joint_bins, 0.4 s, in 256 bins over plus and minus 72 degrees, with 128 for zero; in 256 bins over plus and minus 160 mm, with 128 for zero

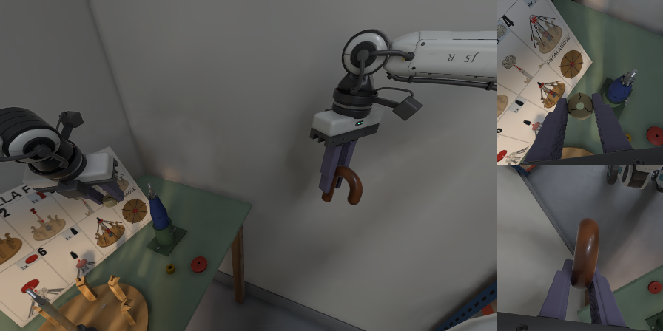R joints -25 116 35 109 -66 89 -148, 390 -372 306, 0 0 -100, 0 100 0, 22. L joints 110 20 -116 78 -88 55 47, 653 82 246, 48 -11 -87, -23 -97 0, 35. Torso joints 372. Base. Camera 149 -41 600, 74 -39 -56, -46 -89 0

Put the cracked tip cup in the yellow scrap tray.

128 128 128 128 128 128 128 0 131 148 118 148 114 126 151 63 128 128 128 128
